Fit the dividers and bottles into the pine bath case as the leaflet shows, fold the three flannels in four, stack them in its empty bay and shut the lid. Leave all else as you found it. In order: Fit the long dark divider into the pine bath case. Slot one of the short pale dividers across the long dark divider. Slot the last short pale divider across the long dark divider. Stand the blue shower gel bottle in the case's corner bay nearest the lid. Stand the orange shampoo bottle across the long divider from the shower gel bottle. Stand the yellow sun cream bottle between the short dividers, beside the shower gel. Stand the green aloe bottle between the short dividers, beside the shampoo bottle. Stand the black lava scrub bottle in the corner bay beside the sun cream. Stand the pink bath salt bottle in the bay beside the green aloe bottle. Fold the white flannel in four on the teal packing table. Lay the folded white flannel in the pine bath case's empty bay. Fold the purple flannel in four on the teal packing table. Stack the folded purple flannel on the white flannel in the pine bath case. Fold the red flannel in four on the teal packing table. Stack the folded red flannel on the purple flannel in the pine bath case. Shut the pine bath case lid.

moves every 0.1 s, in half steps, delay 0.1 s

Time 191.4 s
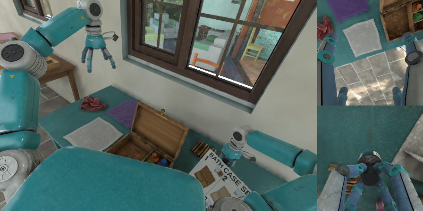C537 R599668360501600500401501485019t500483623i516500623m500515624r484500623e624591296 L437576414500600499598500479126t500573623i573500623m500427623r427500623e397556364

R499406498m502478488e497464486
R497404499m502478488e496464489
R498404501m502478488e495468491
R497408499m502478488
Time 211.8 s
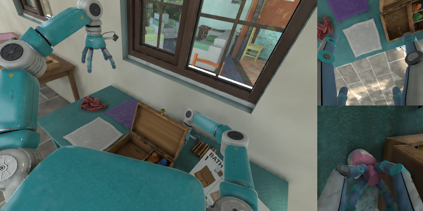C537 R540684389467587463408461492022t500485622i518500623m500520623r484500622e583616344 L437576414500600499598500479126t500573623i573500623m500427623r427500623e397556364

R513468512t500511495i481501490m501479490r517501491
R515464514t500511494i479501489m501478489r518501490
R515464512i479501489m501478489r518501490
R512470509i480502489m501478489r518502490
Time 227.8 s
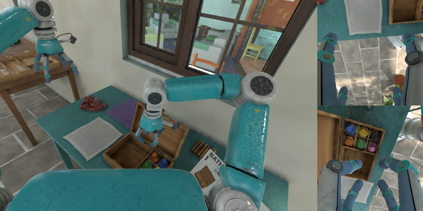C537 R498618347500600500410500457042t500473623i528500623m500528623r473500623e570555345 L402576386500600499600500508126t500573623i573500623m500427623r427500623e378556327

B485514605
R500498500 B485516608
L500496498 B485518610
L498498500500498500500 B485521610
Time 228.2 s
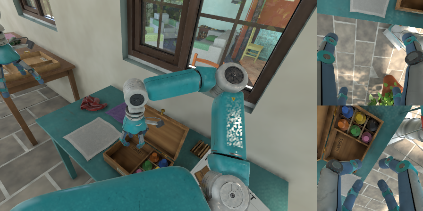C537 R484618343500600500422500438042t500473623i528500623m500528623r473500623e554555358 L382576360500600500595500530126t500573623i573500623m500427623r427500623e371556297

B484523609
R500498500 L500498500 B484525607
B485528602
B486530598
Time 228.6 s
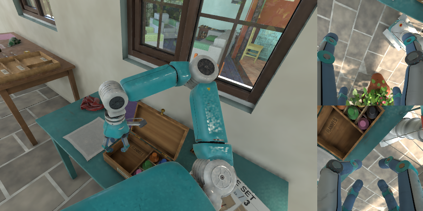C537 R469618337500600500438500421042t500473623i528500623m500528623r473500623e534555368 L366576329500600500585500552126t500573623i573500623m500427623r427500623e371556265

B486532594
B487534585
B488537578
B489539568
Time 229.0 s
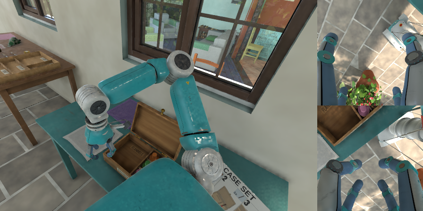C537 R458618330500600500455500411042t500473623i528500623m500528623r473500623e515555373 L358576301500600500573500568126t500573623i573500623m500427623r427500623e376556240

L499498502 B490541555
R502498501 L502498504500502500500 B491543544
B492544532
B493546518
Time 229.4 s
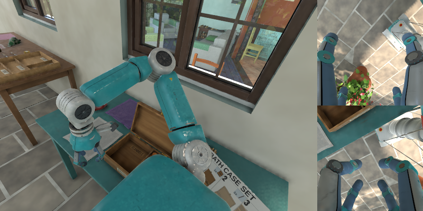C537 R450618324500600500469500405042t500473623i528500623m500528623r473500623e501555375 L356575282500600500563500578126t500573623i573500623m500427623r427500623e382556223

L504496501
R506496497
hold
hold
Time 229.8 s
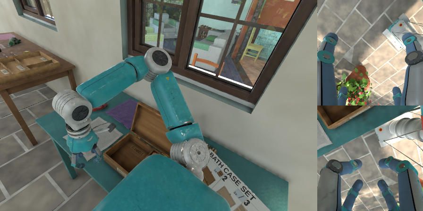C537 R450618323500600500471500404042t500473623i528500623m500528623r473500623e499555375 L356576279500600500562500579126t500573623i573500623m500427623r427500623e383556221

R501498501500502500500
hold
hold
hold
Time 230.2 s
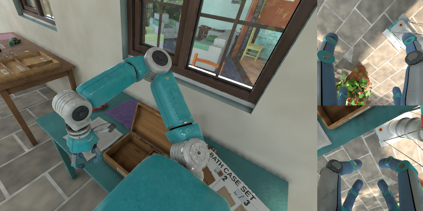C537 R449618323500600500471500404042t500473623i528500623m500528623r473500623e499555375 L356576278501600500561500579126t500573623i573500623m500427623r427500623e384556220

hold
hold
B501500500
B506500500
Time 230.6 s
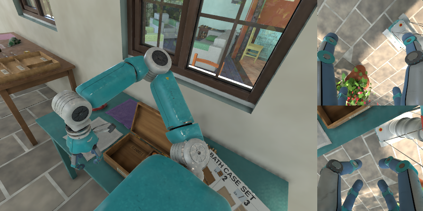C537 R449618323500600500471500404042t500473623i528500623m500528623r473500623e499555375 L356576278500600500561500579126t500573623i573500623m500427623r427500623e384556220

B513500501
B521500500
B529500489
B536500488
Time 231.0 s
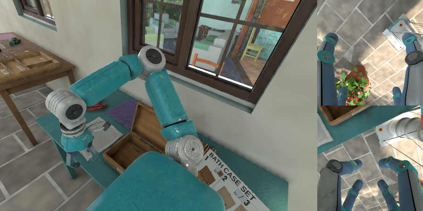C537 R444618324500600500473500404042t500473623i528500623m500528623r473500623e492555378 L352575277500600500559500581126t500573623i573500623m500427623r427500623e381556221

B543499487
B550499487
B556498488
B561497489
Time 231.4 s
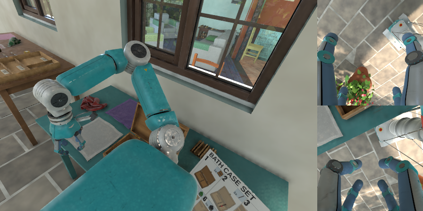C537 R430618336500600500472500404042t500473623i528500623m500528623r473500623e478555389 L337576289500600500560500580126t500573623i573500623m500427623r427500623e366556232

B565497491
B568497494
B571496496
B572496498
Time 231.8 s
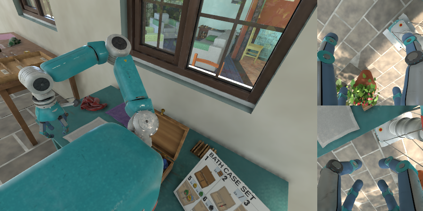C537 R409618353500600500470500405042t500473623i528500623m500528623r473500623e458554405 L315576309500600500561500579126t500573623i573500623m500427623r427500623e343556251

B572496503
B572497506
B571497507
B568497507
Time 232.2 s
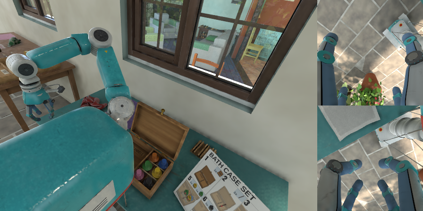C537 R385618373500600500468500405042t500473623i528500623m500528623r473500623e436554424 L291576331500600500563500578126t500573623i573500623m500427623r427500623e317556272

B565498507
B560498508
B555498508
B550499510
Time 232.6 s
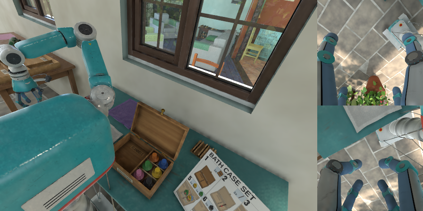C537 R364618391500600500467500405042t500473623i528500623m500528623r473500623e415554441 L269576350501600500564500577126t500573623i573500623m500427623r427500623e295556290

B544499511
B536499511
B529499511
B521499511
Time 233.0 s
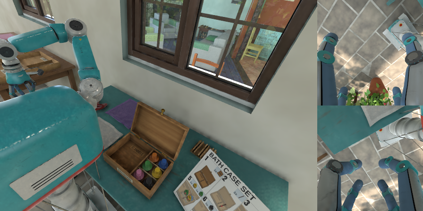C537 R349618403500600500467500406042t500473623i528500623m500528623r473500623e401554453 L254576362501600500564500577126t500573623i573500623m500427623r427500623e280556303

B513500511
hold
hold
hold
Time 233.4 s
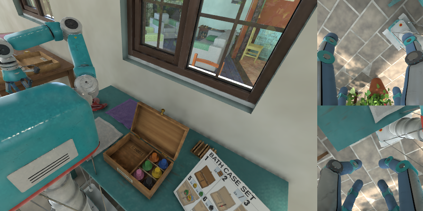C537 R344618407500600500469500405042t500473623i528500623m500528623r473500623e394554457 L249576364501600500563500578126t500573623i573500623m500427623r427500623e276556305

hold
hold
hold
hold
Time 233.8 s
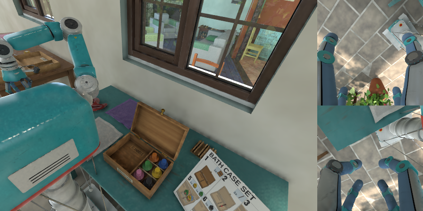C537 R344618406500600500469500405042t500473623i528500623m500528623r473500623e394555458 L249576363500600500562500578126t500573623i573500623m500427623r427500623e276556305

hold
hold
hold
B502500500
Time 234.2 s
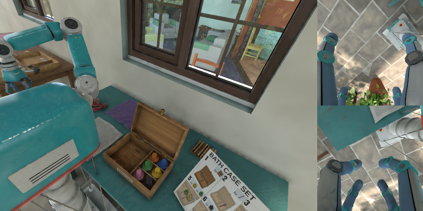C537 R344618406500600500469500405042t500473623i528500623m500528623r473500623e394555457 L250576363500600500562500578126t500573623i573500623m500427623r427500623e276556305

B510500500
B522500500
B529500500
B524500500
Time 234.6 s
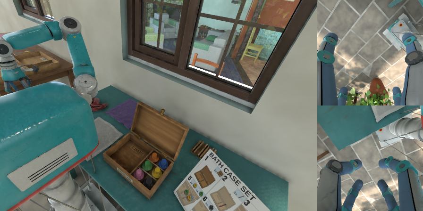C537 R341617408500600500469500405042t500473623i528500623m500528623r473500623e391555460 L247575365500600500562500578126t500573623i573500623m500427623r427500623e273556308

B512500500
B504500497
B501500490
B501500481
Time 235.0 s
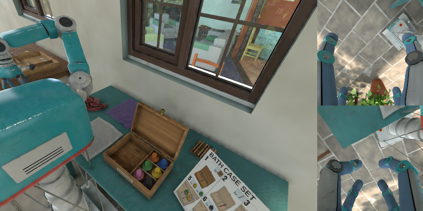C537 R335618413500600500469500405042t500473623i528500623m500528623r473500623e386554464 L241576370500600500562500578126t500573623i573500623m500427623r427500623e268556311

B501500473
L499500504 B502500467
R505496497 B502498462
B502497458
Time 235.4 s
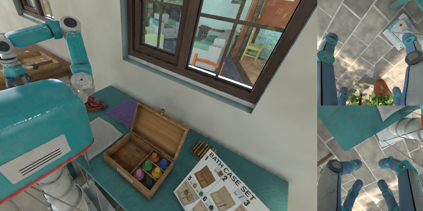C537 R338618416500600500462500407042t500473623i528500623m500528623r473500623e393555464 L241576380501600500568500574126t500573623i573500623m500427623r427500623e264556320

L502498501 B502495453
B502494447
B503492442
B503490439
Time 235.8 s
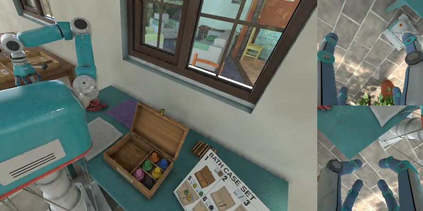C537 R347618421500600500450500414042t500473623i528500623m500528623r473500623e407555461 L246576399500600500577500563126t500573623i573500623m500427623r427500623e260556336

R502498501 B504488437
L500498500 B504486432
B505484429
L502496501 B506481426
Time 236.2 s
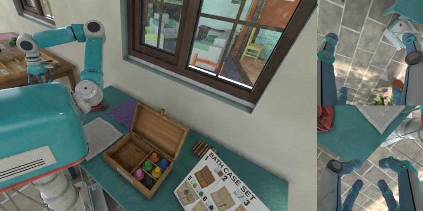C537 R360618426500600500433500425042t500473623i528500623m500528623r473500623e426555453 L256576424500600500588500547126t500573623i573500623m500427623r427500623e257556360

B508479424
B508476426
B508474431
R500498498 B508471434
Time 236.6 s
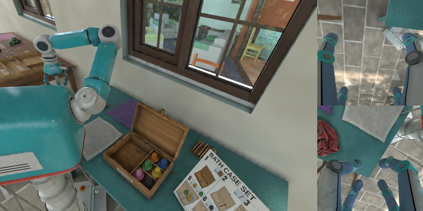C537 R377618429500600500416500445042t500473623i528500623m500528623r473500623e448555438 L277576455500600499598500522126t500573623i573500623m500427623r427500623e261556392

B508468437
B507466437
B507463437
B507461440
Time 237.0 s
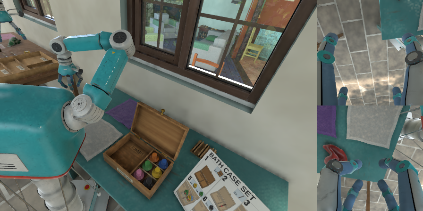C537 R394618429500600500405500468042t500473623i528500623m500528623r473500623e465555420 L303576479500600499600500497126t500573623i573500623m500427623r427500623e272556423

B506458442
B505456443
B505453447
B504450451
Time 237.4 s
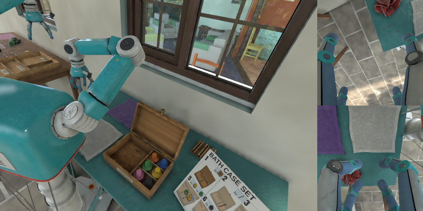C537 R409618427500600500400500491042t500473623i528500623m500528623r473500623e476555401 L333576497500600499596500473126t500573623i573500623m500427623r427500623e289556449

B503448454
B503446459
B503443464
B502441469
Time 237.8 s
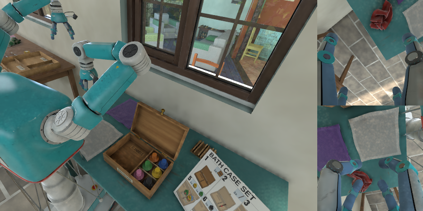C537 R421618422500600500401500511042t500473623i528500623m500528623r473500623e482555383 L360575506500600500589500455126t500573623i573500623m500427623r427500623e308556468

B501439474
L499498498 B500438480
B499436487
B498434493
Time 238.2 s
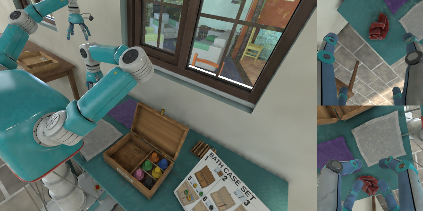C537 R429618418500600500403500525042t500473623i528500623m500528623r473500623e484555371 L381576510500600500582500443126t500573623i573500623m500427623r427500623e324556479

B498433500
R497496497 B497432500
B497433498
hold
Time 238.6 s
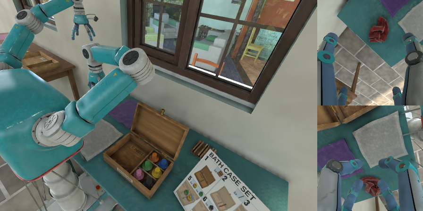C537 R431618418500600500404500527042t500473623i528500623m500528623r473500623e484555370 L384576510499600499581500441126t500573623i573500623m500427623r427500623e326556481

hold
hold
hold
hold
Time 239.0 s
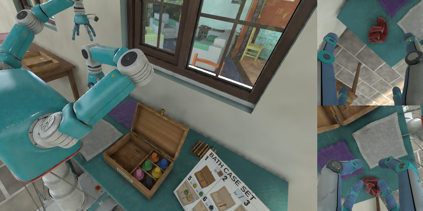C537 R432618415500600500405500531042t500473623i528500623m500528623r473500623e484555365 L389575509500600500578500438126t500573623i573500623m500427623r427500623e330556482

L493498501
hold
hold
hold
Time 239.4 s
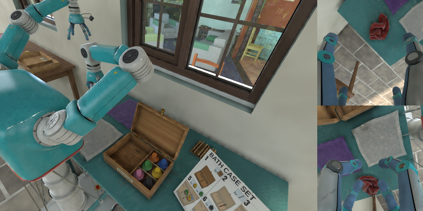C537 R429618418500600500403500525042t500473623i528500623m500528623r473500623e484555371 L379576510500600499582499443126t500573623i573500623m500427623r427500623e323556479

L508500500
R497498503 L494498503 B499499517 E505506
R489496506500496500500 L475496503500496497500 E517520
R486492500 L476494493 E530535
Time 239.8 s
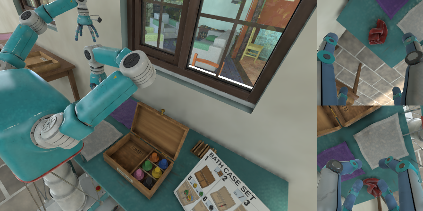C537 R433618416500600500404500529042t500473623i528500623m500528623r473500623e484555366 L388576510499600499580500439126t500573623i573500623m500427623r427500623e329556482

E531536
R504500502 L508500503
R500498497500502500500 L507500499
R498496491 L505496494500502500500
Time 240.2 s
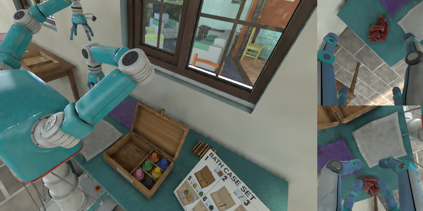C537 R431618417500600500404500526042t500473623i528500623m500528623r473500623e484555368 L384576510501600499581499441126t500573623i573500623m500427623r427500623e325556481

R501496492502502499500 L505494494
L506498501
hold
L500498497501502502500
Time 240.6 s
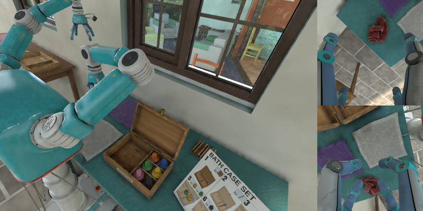C537 R431618416500600500404500528042t500473623i528500623m500528623r473500623e484555367 L385576509500600499581499441126t500573623i573500623m500427623r427500623e327556480

R498494497e504504505 L499492496
R498484497e512516513 L499482496e499482496
R499470498e520518520 L499470498e498470497
R500456500e520510520 L499456498e499460498
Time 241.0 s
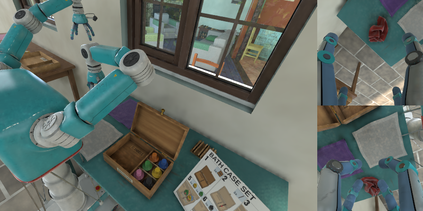C537 R431616416500600500404500528042t500473623i528500623m500528623r473500623e485556368 L385574509500600500580500440126t500573623i573500623m500427623r427500623e328554480

R499446498e514498519 L499444498e503454498
R499442496e510490517 L499440498e506452495
R500446497e507484512 L499446498e502452496
R500452500e504482512 L499452498e499454498
